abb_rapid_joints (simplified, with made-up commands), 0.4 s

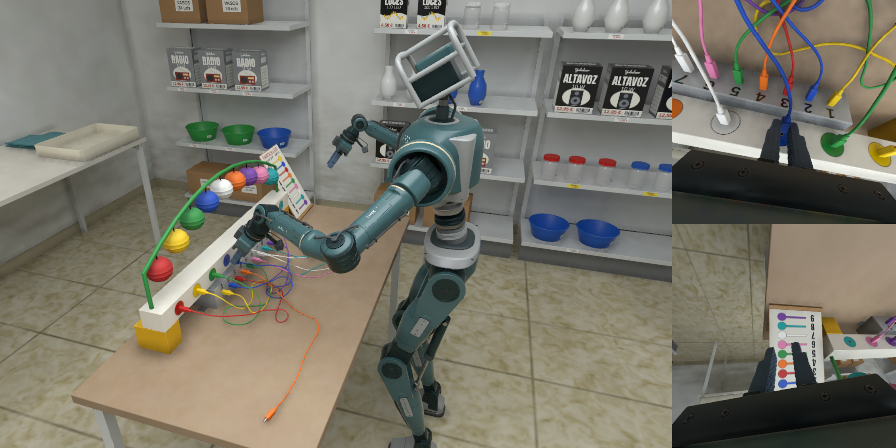R joints 20 51 -4 111 60 -84 0, 501 -343 203, 52 21 -83, -38 93 0, 22. L joints 46 54 -52 93 46 -62 36, 587 330 117, 58 0 -82, -1 100 -1, 11. Torso joints 462. Base. Camera -105 1431 890, 28 -84 -46, -95 -31 -1
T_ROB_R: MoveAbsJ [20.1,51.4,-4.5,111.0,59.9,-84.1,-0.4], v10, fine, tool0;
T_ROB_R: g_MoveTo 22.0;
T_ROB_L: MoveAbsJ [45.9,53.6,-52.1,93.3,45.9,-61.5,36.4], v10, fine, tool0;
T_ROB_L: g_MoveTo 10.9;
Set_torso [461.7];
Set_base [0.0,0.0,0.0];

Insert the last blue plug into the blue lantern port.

T_ROB_R: MoveAbsJ [20.4,51.3,-4.7,110.7,59.8,-84.1,-0.5], v10, fine, tool0;
T_ROB_L: MoveAbsJ [47.8,50.6,-52.4,88.4,46.2,-61.3,33.9], v50, fine, tool0;
T_ROB_L: g_MoveTo 0.0;
